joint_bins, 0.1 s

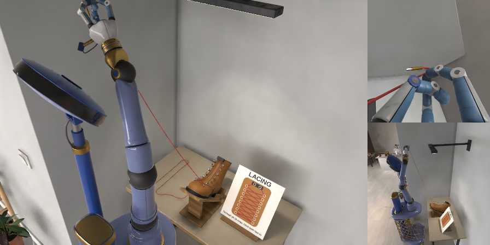R joints -54 -22 4 53 45 17 -41, 115 226 1945, 17 70 70, -36 -61 70, 11, tips 0 27 98, 6 -1 134, -6 -1 134. Torso joints 590. Base. Camera -470 -597 2174, 65 50 -57, 62 -78 2

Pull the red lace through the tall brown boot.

128 128 128 128 128 128 128 13 128 128 128 128 128 128 128 128 128 128 128 128 128
